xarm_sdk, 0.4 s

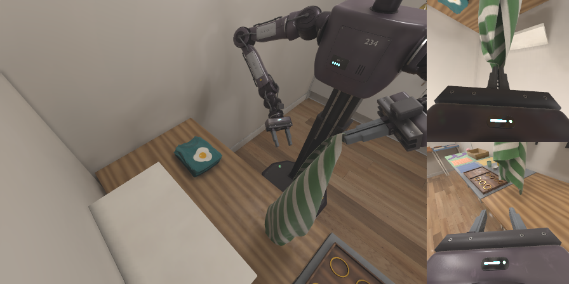R 357 -42 1025, 50 78 -39, 84 -54 0, 50. L 562 179 1394, 64 -58 -50, 67 74 0, 2. Base. Camera 974 215 1725, -42 -51 -75, -75 66 -3
right.set_servo_cartesian([357.3, -41.8, 1024.7, 179.6, -67.2, 57.7])
right.set_gripper_position(387)
left.set_servo_cartesian([562.2, 178.7, 1394.2, -179.9, 59.8, 137.9])
left.set_gripper_position(14)
base.move(0.0, 0.0, 0.0)

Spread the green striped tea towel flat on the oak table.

right.set_servo_cartesian([364.5, -36.9, 1022.1, 179.6, -68.7, 59.1])
left.set_servo_cartesian([567.3, 169.8, 1391.5, -180.3, 60.1, 123.5])
left.set_gripper_position(0)
base.move(0.3, 0.0, 0.0)
